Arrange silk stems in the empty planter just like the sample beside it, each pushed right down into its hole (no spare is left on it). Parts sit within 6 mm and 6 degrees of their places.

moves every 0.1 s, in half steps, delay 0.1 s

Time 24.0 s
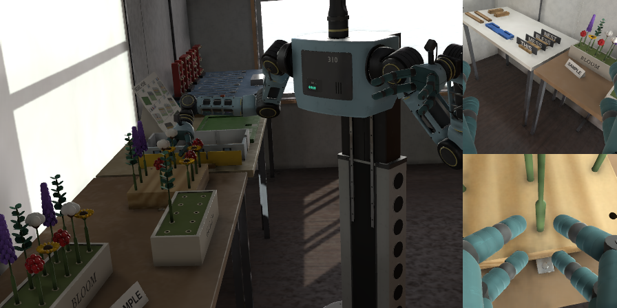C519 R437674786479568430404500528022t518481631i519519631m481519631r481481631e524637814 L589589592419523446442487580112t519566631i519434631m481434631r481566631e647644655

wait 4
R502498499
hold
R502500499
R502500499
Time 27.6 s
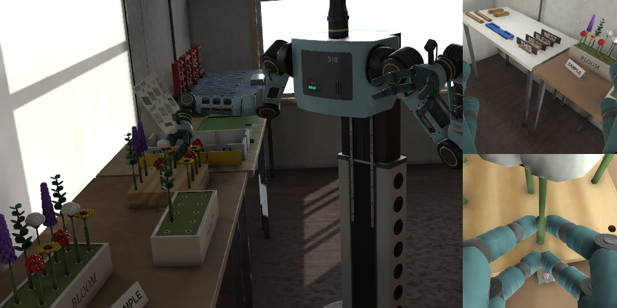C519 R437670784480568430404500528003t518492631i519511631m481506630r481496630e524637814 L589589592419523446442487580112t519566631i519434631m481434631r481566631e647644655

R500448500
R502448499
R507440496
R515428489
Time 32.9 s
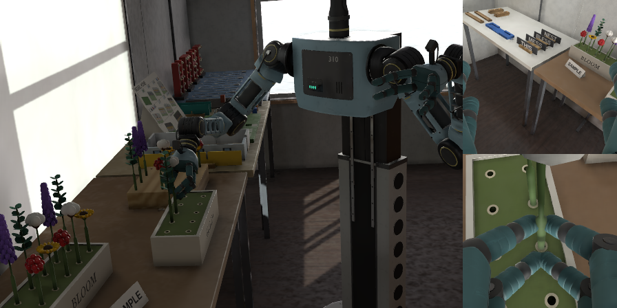C519 R449665662479567429404500528001t519492630i519510631m481505630r481496630e488640771 L589589592419523446442487580112t519566631i519434631m481434631r481566631e647644656

R501542502
R501532502
Rt499527482i500459468
hold
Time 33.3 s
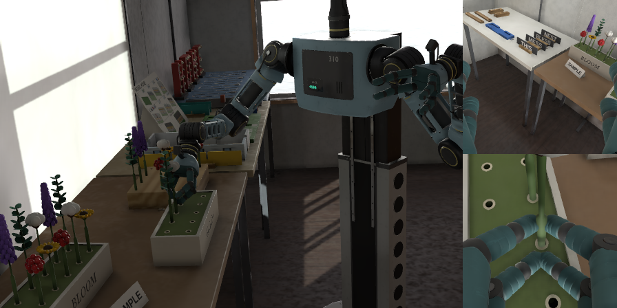C519 R449668662479566428404499528001t519493630i519510631m481505630r481496630e489641772 L589589592419523446442487580112t519566631i519434631m481434631r481566631e647643656

R498524501
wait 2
R498528501
R498532501
hold
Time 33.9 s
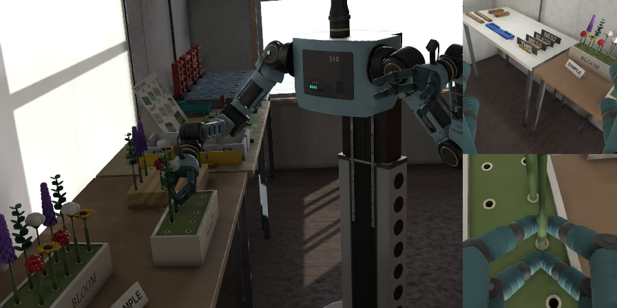C519 R449669662479566428404499528001t519493630i519511631m481505630r481496630e490641772 L590589592419523446442487580112t519566631i519434631m481434631r481566631e647644656

hold
hold
R500512500t500514493i500476487m500479488r500522487
R502500503t500499500i500499500m500499500r500499500
R505498518t500498500i500502500m500502500r500498500
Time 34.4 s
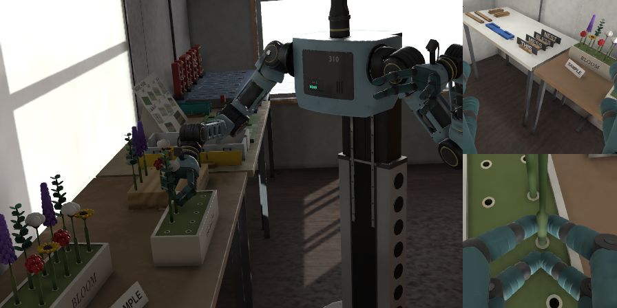C519 R449669662479566428404499528002t519493630i519511631m481506630r481496631e490641772 L589589592419523446442487580112t519566631i519434631m481434631r481566631e647644656

R509496536t500496500i500504500m500504500r500496500
R509484555t499491500i500508499m500510499r500488499
R505468569t499490501m500510500r500489500
R498452584500502500500t499493501i500504499r500490500e490466579
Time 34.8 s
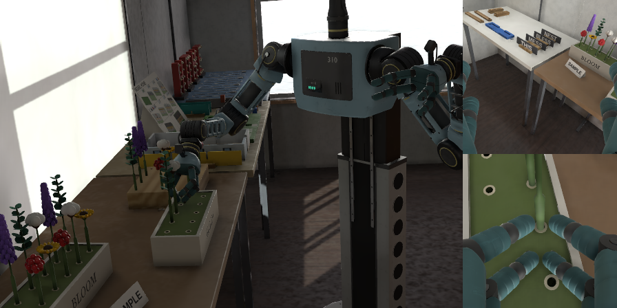C519 R450666670479568429404500528018t519484630i519518631m481514630r481486631e490640779 L589589592419523446442487580112t519566631i519434631m481434631r481566631e647644655

R492440599i500501500m500505501
R487430609500502500500
R485426615500502500500
R483424616498502501500
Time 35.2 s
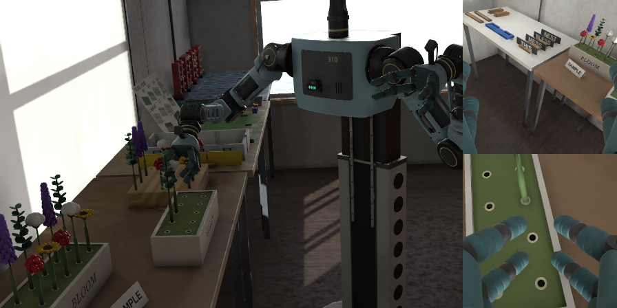C519 R448655688478568430404500530022t518482631i519519631m481518631r481481631e488630797 L589589592419523446442487581112t519566631i519434631m481434631r481566631e647644655

R483424616
R482426614e532434588
R481430615500500500500t500499500e551474565
R475438618500502500500
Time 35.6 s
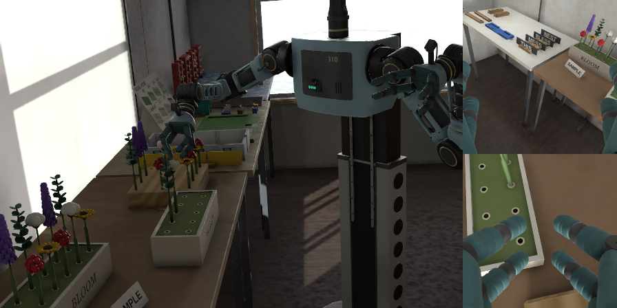C519 R444642708477567429405500530022t518481631i519519631m481518631r481481631e493619813 L589589592419523446442487581112t519566631i519434631m481434631r481566631e647644655

R472446624498502501500
R468460629
R467474632
R468492634500502500500
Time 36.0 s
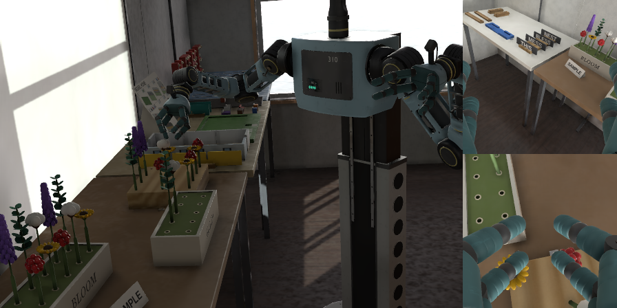C519 R439634730477566428405500531023t518481631i519519631m481518631r481481631e505624818 L589589592419523446442487581112t519566631i519434631m481434631r481566631e647643655

R471506634
R475520637500502500500
R478530635498500501500
R478544630e535510505
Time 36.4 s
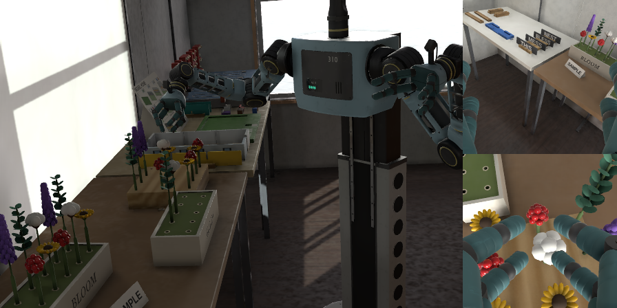C519 R435636751476565428405500531023t518481631i519519631m481518631r481481631e512628819 L589589592419523446442487581112t519566631i519434631m481434631r481566631e647643655

R476556622e524504505
R469572610500500500500
R463586595
R451602567498498501500
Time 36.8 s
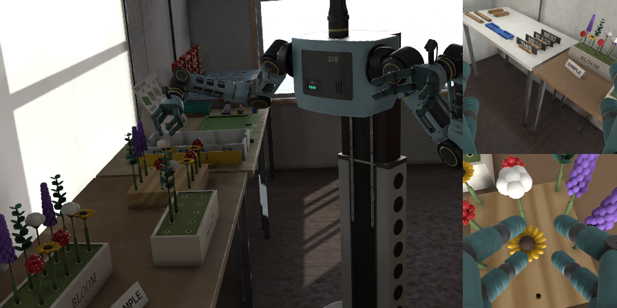C519 R429648773477564427405500530023t518481631i519519631m481518631r481481631e516629819 L589589592419523446442487581112t519566631i519434631m481434631r481566631e647643655

R442612540
R437614511498498501500
R439608491500498500500
R450584478
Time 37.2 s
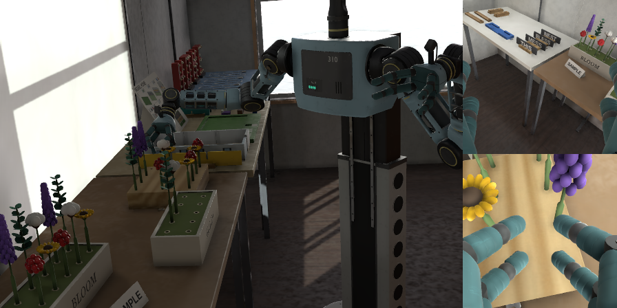C519 R418667777478562425404501528023t518481631i519519631m481519631r481481631e507631813 L589589592419523446442487581112t519566631i519434631m481434631r481566631e647643655

R464556470
R477528465
R485510462501500502500
R491502473
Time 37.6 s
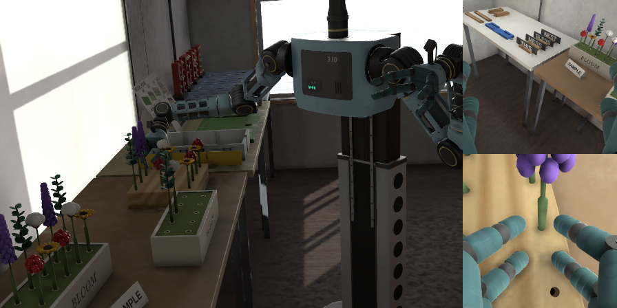C519 R413675771479563425404500528023t518481631i519519631m481519631r481481631e501632808 L589589592419523446442487580112t519566631i519434631m481434631r481566631e647643655

hold
hold
R503498501
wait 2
R501498497t500504500i500495500m500495500r500504500
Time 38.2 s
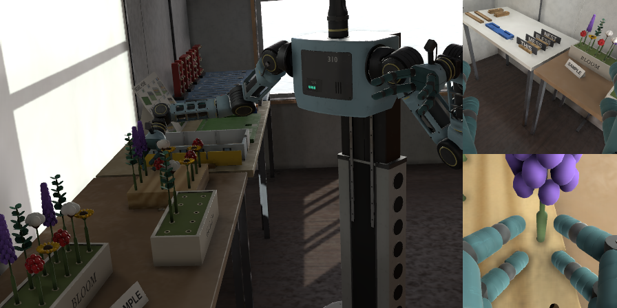C519 R412675770478563425404500528023t518481631i519519631m481519631r481481631e500632808 L589589592419523446442487580112t519566631i519434631m481434631r481566631e647643655

R499498494
Rt500504500i500495500m500495500r500504500
Rt500504500i500495500m500495500r500504500
Rt500504500i500495500m500495500r500504500
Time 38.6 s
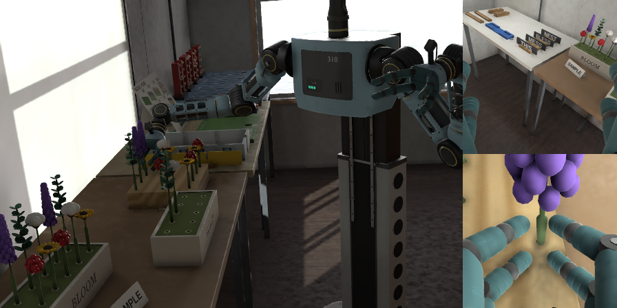C519 R412675769478563425404500528014t518485631i519515631m481514631r481485631e500632808 L589589592419523446442487580112t519566631i519434631m481434631r481566631e647643655

Rt500504500i500495500m500495500r500504500
Rt500504500i500495500m500495500r500504500
Rt500504500i500499500m500495500r500504500
Rt500499500m500495500r500504500
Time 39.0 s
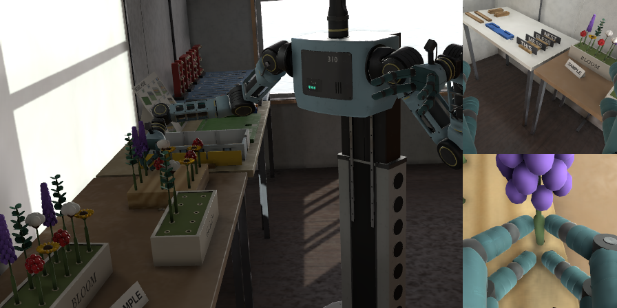C519 R412675769478563425404500528006t518488631i519511632m481508631r481489631e500632808 L589589592419523446442487580112t519566631i519434631m481434631r481566631e647643655

Rr500504500
R501500502i500499499r500504500
Rt500503499i500494498m500496498r500503499
Rt500510497i500485494m500486493r500513494
Rt500516493i500477488m500478487r500521488
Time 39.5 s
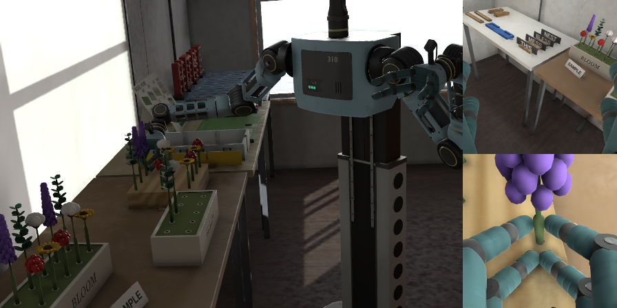C519 R412675769478563425404500528006t518488631i519510631m481506631r481492631e500632808 L589589592419523446442487580112t519566631i519434631m481434631r481566631e647643655

Rt500517492i500475486m500476485r500524486
Rt500512494i500481490m500482489r500518490
Rt500504498i500493497m500494497r500506497
Rt500498500i500501500m500502500r500498500
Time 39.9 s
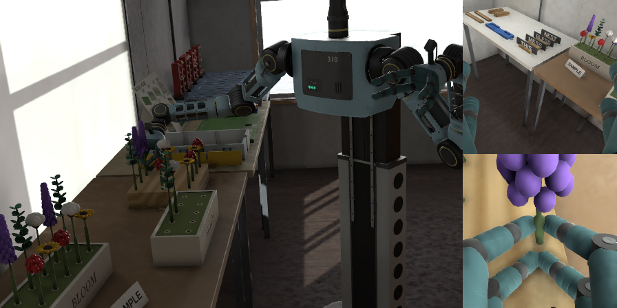C519 R412675769478563425404500528003t518490630i519509631m481504630r481493631e500632808 L589589592419523446442487580112t519566631i519434631m481434631r481566631e647643655

Rt500496500i500504500m500504500r500496500
Rt500494500i500505500m500505500r500495500
Rt500490500i500510499m500513500r500490500
Rt500494501i500507500
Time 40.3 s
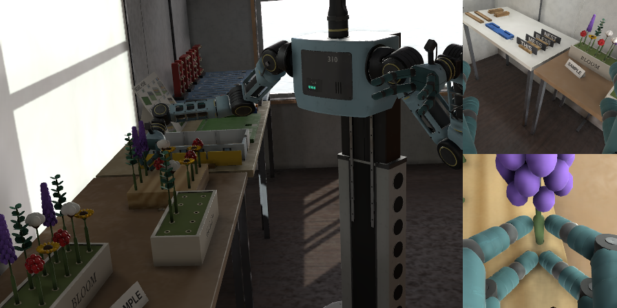C519 R412675769478563425404500528012t518485630i519513631m481508631r481489631e500632808 L589589592419523446442487580112t519566631i519434631m481434631r481566631e647643655

Rt500498500
Rt500501500
Rt500501500
hold
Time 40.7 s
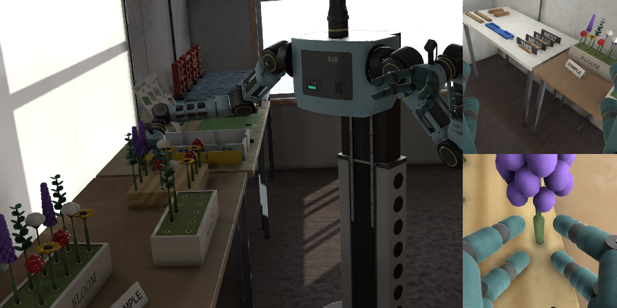C519 R412675769478563425404500528022t518481631i519519631m481519631r481481631e500632808 L589589592419523446442487580112t519566631i519434631m481434631r481566631e647643655

hold
R503498505
R505498509
hold
R503500501
hold
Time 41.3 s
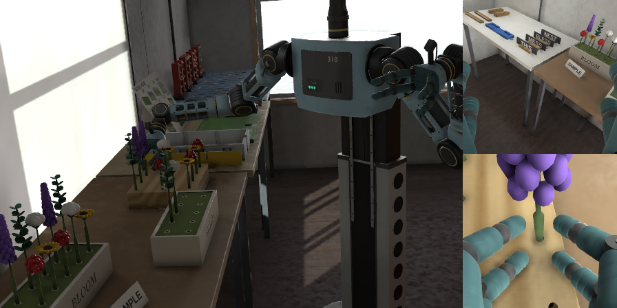C519 R412675770478563425404500528022t518481631i519519631m481519631r481481631e500632808 L589589592419523446442487580112t519566631i519434631m481434631r481566631e647643655

hold
hold
hold
R503498498t500505500i500495500m500496500r500505500
R501498495
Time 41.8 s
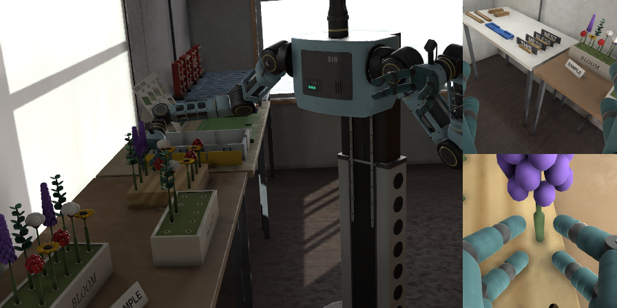C519 R412675770478563425404500528021t518482631i519519631m481519631r481482631e500632808 L589589592419523446442487580112t519566631i519434631m481434631r481566631e647643655

Rt500505500i500495500m500496500
R502498496t500505500i500495500m500496500r500505500
Rt500505500i500495500m500496500r500505500
Rt500505500i500495500m500496500
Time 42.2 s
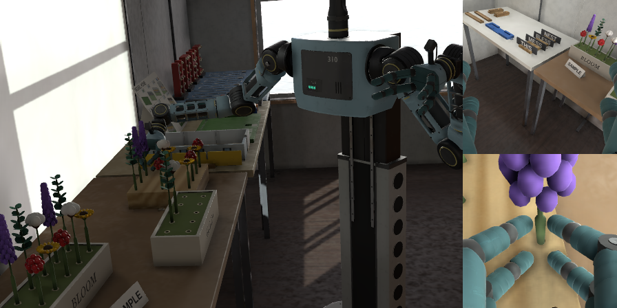C519 R412675769478563425404500528008t518488631i519513631m481514631r481488631e500632808 L589589592419523446442487580112t519566631i519434631m481434631r481566631e647643655

Rt500505500i500499500m500496500r500505500
Rt501500500m500496500r500505500
Ri500500499m500496500r500505500
Rt500499499m500496500r500504500
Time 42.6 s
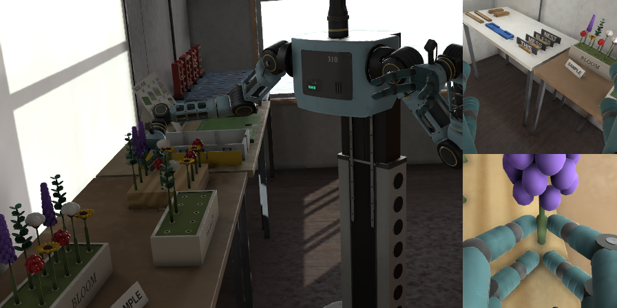C519 R412675769478563425404500528007t519490631i519513632m481509631r481493631e500632808 L589589592419523446442487580112t519566631i519434631m481434631r481566631e647643655

Rm500496500
Rt500502499i500498499m500499499
Rt500508497i500489496m500490495r500510495
Rt500514494i500480491m500482490r500519489
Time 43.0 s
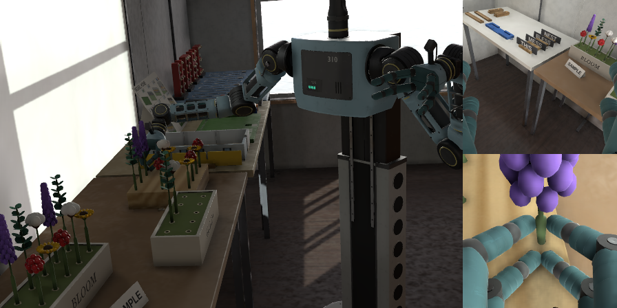C519 R412675769478563425404500528006t519490631i519512631m481508631r481495631e500632808 L589589592419523446442487580112t519566631i519434631m481434631r481566631e647643655

Rt500516492i500475487m500476486r500524485
Rt500512495i500481491m500482491r500518490
Rt500503499i500494498m500494498r500506498
Rt500498500i500502500m500502500r500498500
Rt500496500i500504500m500504500r500496500
Rt500495500i500506500m500506500r500495500
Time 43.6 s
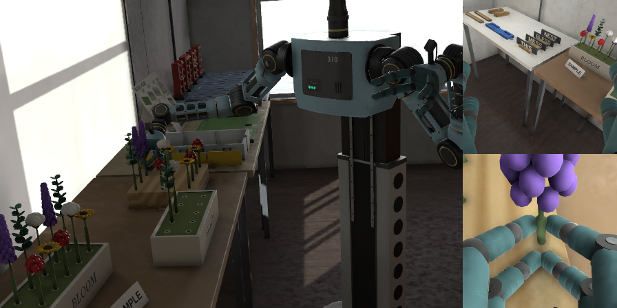C519 R412675769478563425404500528006t519490631i519513631m481508631r481494631e500632808 L589589592419523446442487580112t519566631i519434631m481434631r481566631e647643655

Rt500490500i500510500m500510500r500488500
Rt500493500i500505500
Ri500502500r500491500
hold
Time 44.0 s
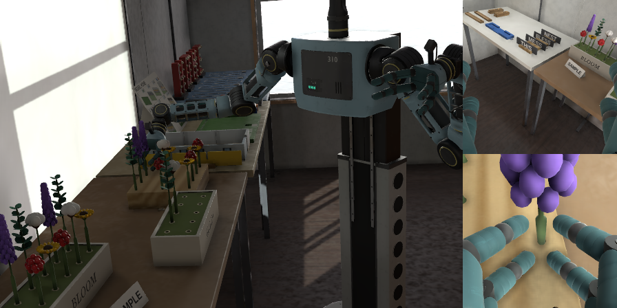C519 R412675769478563425404500528022t519481630i519520631m481517631r481484631e500632808 L589589592419523446442487580112t519566631i519434631m481434631r481566631e647643655

hold
hold
R503498505
R504498511
R503500510
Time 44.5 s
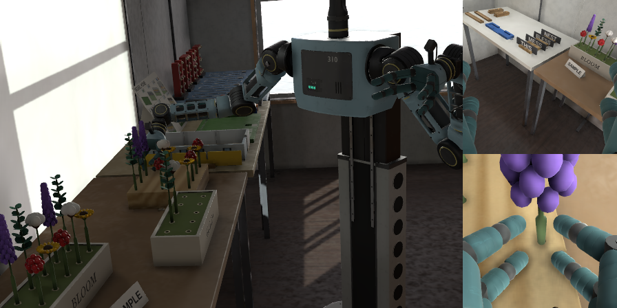C519 R412675769478563425404500528022t519481630i519519631m481518631r481481631e500632808 L589589592419523446442487580112t519566631i519434631m481434631r481566631e647643655

R501500502
hold
hold
hold
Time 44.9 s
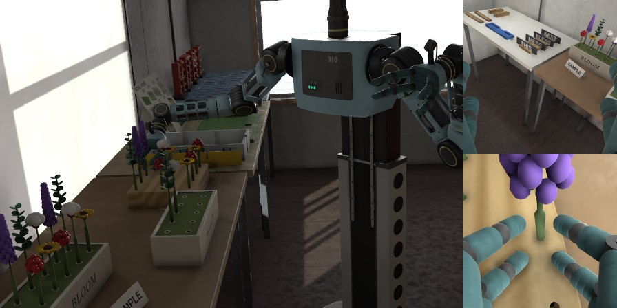C519 R412675770478563425404500528022t519481630i519519631m481518631r481481631e500632808 L589589592419523446442487580112t519566631i519434631m481434631r481566631e647643655

R503498501
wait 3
R502498496t500504500i500496500m500496500r500505500
R500498493
Ri500495500
Rt500503500i500495500m500496500r500505500
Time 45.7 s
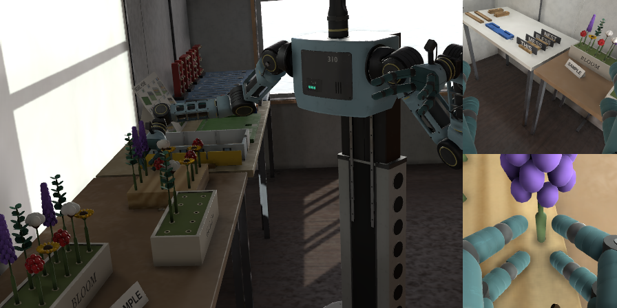C519 R412675769478563425404500528016t519484630i519516631m481516631r481485631e500632808 L589589592419523446442487580112t519566631i519434631m481434631r481566631e647643655

Rt500503500i500496500m500496500r500505500
Rt500503500i500495500r500505500
Rt500503500i500495500m500496500r500505500
Rt500504501i500501500m500496501r500505500
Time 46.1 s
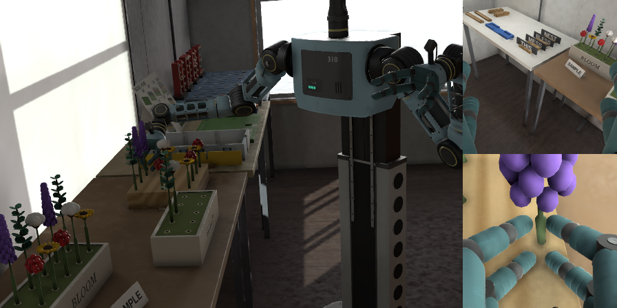C519 R412675769478563425404500528009t519487630i519512631m481512631r481490631e500632808 L589589592419523446442487580112t519566631i519434631m481434631r481566631e647643655

Ri500501500r500505500
Rt500499500m500496500r500504500
Rt500501499i500497499m500499499r500501499
R502500499t500507497i500488495m500490495r500509495
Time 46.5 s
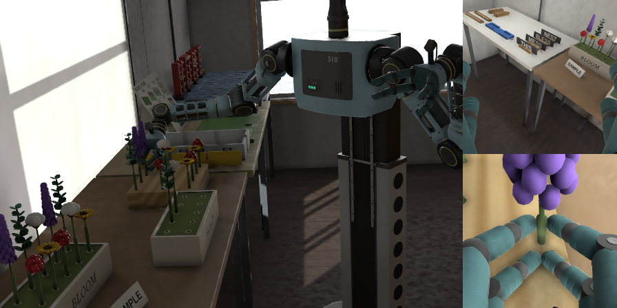C519 R412675769478563425404500528008t519489631i519513632m481508631r481494631e500632808 L589589592419523446442487580112t519566631i519434631m481434631r481566631e647643655

Rt500514494i500478490m500481490r500518490
Rt500517492i500474486m500476486r500524486
hold
R503496501
R503482501
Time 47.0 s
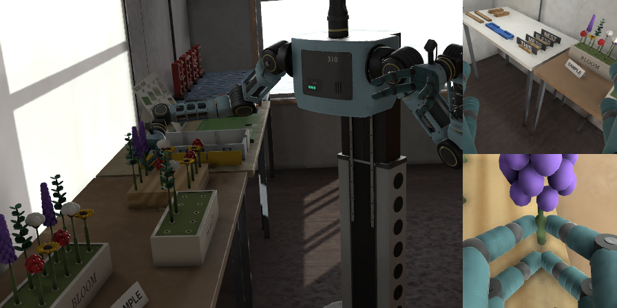C519 R412675769478563425404500528003t519492630i519511631m481506630r481496630e500632808 L589589592419523446442487580112t519566631i519434631m481434631r481566631e647643655

R503466501
R503454501
R503448501e501482518
R501448502
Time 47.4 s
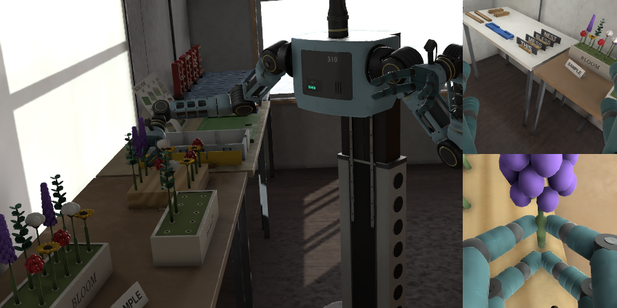C519 R412669769478563425404500528003t519492630i519511631m481506630r481496630e501630810 L589589592419523446442487580112t519566631i519434631m481434631r481566631e647643655

R502446499
R504434495
R506418487
R514398476
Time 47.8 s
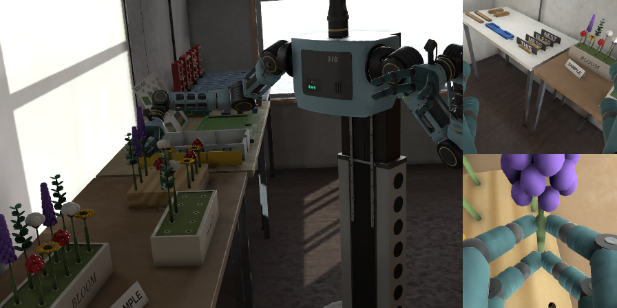C519 R413661769478563425404500528003t519492630i519511631m481506630r481496630e501628812 L589589592419523446442487580112t519566631i519434631m481434631r481566631e647643656

R520386463
R528380452
R532382443
R537388432e490478510
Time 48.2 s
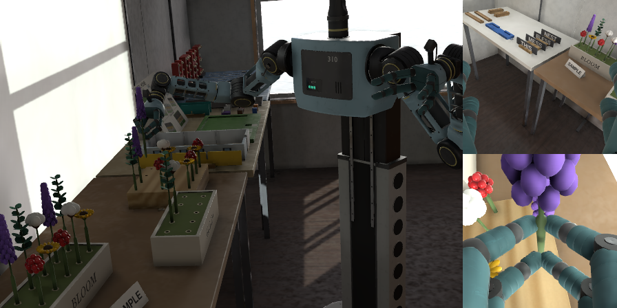C519 R416639762478563426404500528003t519492630i519511631m481506630r481496630e501624815 L589589592419523446442487580112t519566631i519434631m481434631r481566631e647643656

R544400424e489478509
R551426413
R560454403
R567492399
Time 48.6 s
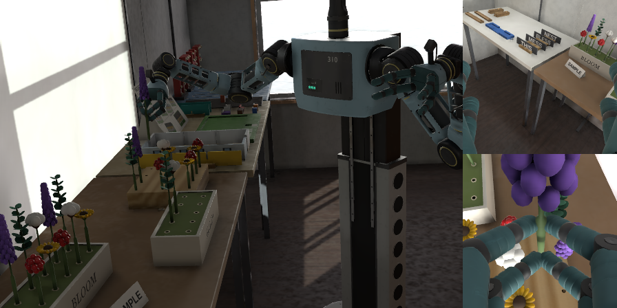C519 R424623748478564426404500528003t519492630i519511631m481506630r481496630e499621816 L589589592419523446442487580112t519566631i519434631m481434631r481566631e647643655

R571526399497500499500
R572552405
R570566409e521518500
R561570405
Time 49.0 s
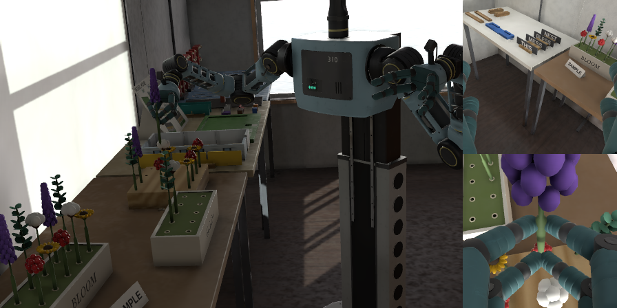C519 R436628730478563426404500529003t519492630i519511631m481506630r481496630e502625816 L589589592419523446442487580112t519566631i519434631m481434631r481566631e647643655

R549568396
R539562388
R532558383
R529554382
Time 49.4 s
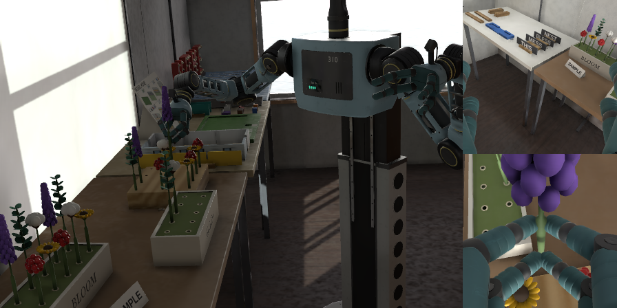C519 R444639711478563426404500529003t519492630i519511631m481506630r481496630e496623813 L589589592419523446442487580112t519566631i519434631m481434631r481566631e647644655

R526552381e448526430
R525552382e464554410
R524550385
R520542403
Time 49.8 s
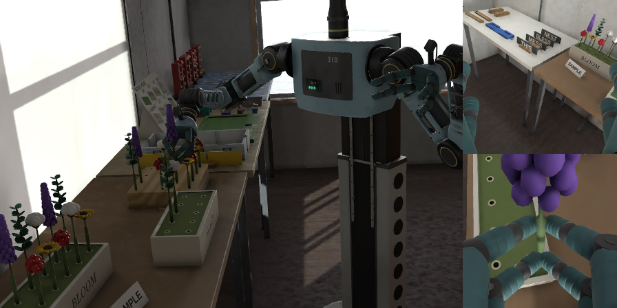C519 R448649691478563426404500529003t519492630i519511631m481506630r481496630e489630799 L589589592419523446442487580112t519566631i519434631m481434631r481566631e647644655

R515534429
R508522461
hold
hold
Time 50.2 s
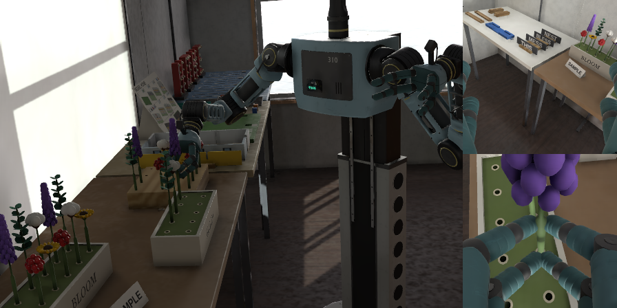C519 R451654679478563426404500528003t519492630i519511631m481506630r481496630e489635790 L589589592419523446442487580112t519566631i519434631m481434631r481566631e647644655

R501500502
hold
hold
R501504502
R500508504
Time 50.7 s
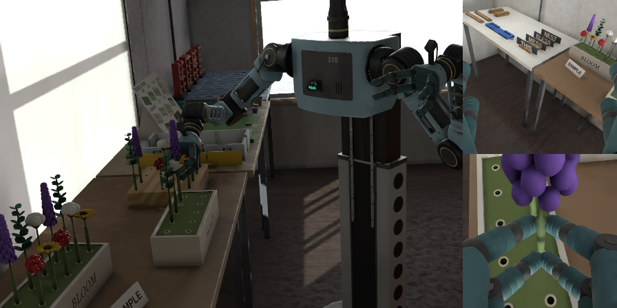C519 R451655678478563425404500528003t519492630i519511631m481506630r481496630e489635790 L589589592419523446442487580112t519566631i519434631m481434631r481566631e647644655

R500514504
R499518503
R501520502
R502516499
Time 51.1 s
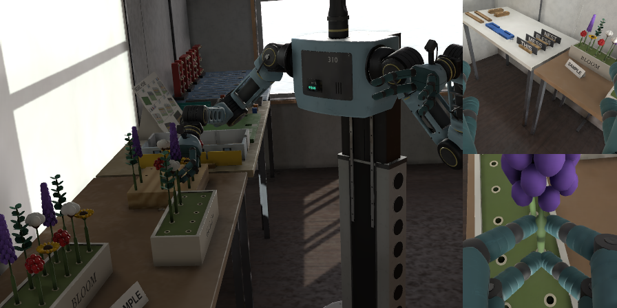C519 R450658679478563426404500528003t519492630i519511631m481506630r481496630e490636790 L589589592419523446442487580112t519566631i519434631m481434631r481566631e647644655

R503510501
hold
hold
hold
